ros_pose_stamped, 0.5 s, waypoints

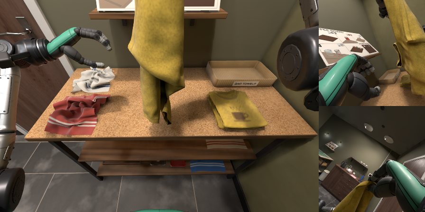R 444 1 1383, -30 73 -61, -23 56 79, 0, tips 14 41 125, 21 50 126, 5 51 126, -12 47 121, -27 49 109. L 542 170 1065, 12 -81 -58, -43 49 -76, 41, tips 15 -18 124, 21 -74 125, 4 -74 125, -12 -75 121, -28 -76 110. Base. Head 0 38. Camera 158 0 1256, 68 0 -74, 0 -100 0
right_pose: {position: {x: 0.4442, y: 0.0011, z: 1.3832}, orientation: {x: 0.174, y: -0.880, z: -0.433, w: 0.086}}
right_gripper: {position: 0.0000}
right_thumb: {thumb_x: 0.0138, thumb_y: 0.0405, thumb_z: 0.1245}
right_index: {index_x: 0.0214, index_y: 0.0500, index_z: 0.1256}
right_middle: {middle_x: 0.0046, middle_y: 0.0508, middle_z: 0.1260}
right_ring: {ring_x: -0.0125, ring_y: 0.0470, ring_z: 0.1212}
right_little: {little_x: -0.0272, little_y: 0.0493, little_z: 0.1092}
left_pose: {position: {x: 0.5418, y: 0.1698, z: 1.0647}, orientation: {x: 0.222, y: -0.861, z: 0.456, w: 0.048}}
left_gripper: {position: 0.0409}
left_thumb: {thumb_x: 0.0151, thumb_y: -0.0179, thumb_z: 0.1242}
left_index: {index_x: 0.0208, index_y: -0.0737, index_z: 0.1250}
left_middle: {middle_x: 0.0042, middle_y: -0.0738, middle_z: 0.1253}
left_ring: {ring_x: -0.0123, ring_y: -0.0745, ring_z: 0.1214}
left_little: {little_x: -0.0277, little_y: -0.0764, little_z: 0.1096}
base: {forward: 0.0000, left: 0.0000, turn_left: 0.000}
head: {pan: 0.000, tilt: 0.661}

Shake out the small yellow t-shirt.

right_pose: {position: {x: 0.4440, y: 0.0010, z: 1.3834}, orientation: {x: 0.174, y: -0.880, z: -0.433, w: 0.086}}
right_thumb: {thumb_x: 0.0195, thumb_y: 0.0750, thumb_z: 0.1070}
right_index: {index_x: 0.0188, index_y: 0.0296, index_z: 0.1157}
right_middle: {middle_x: 0.0049, middle_y: 0.0399, middle_z: 0.1202}
right_ring: {ring_x: -0.0124, ring_y: 0.0473, ring_z: 0.1216}
right_little: {little_x: -0.0271, little_y: 0.0501, little_z: 0.1092}
left_pose: {position: {x: 0.5277, y: 0.1567, z: 1.0698}, orientation: {x: 0.319, y: -0.798, z: 0.487, w: 0.155}}
left_gripper: {position: 0.0360}
left_thumb: {thumb_x: 0.0151, thumb_y: -0.0204, thumb_z: 0.1238}
left_index: {index_x: 0.0208, index_y: -0.0734, index_z: 0.1250}
left_middle: {middle_x: 0.0039, middle_y: -0.0738, middle_z: 0.1252}
left_ring: {ring_x: -0.0124, ring_y: -0.0737, ring_z: 0.1214}
left_little: {little_x: -0.0276, little_y: -0.0762, little_z: 0.1096}
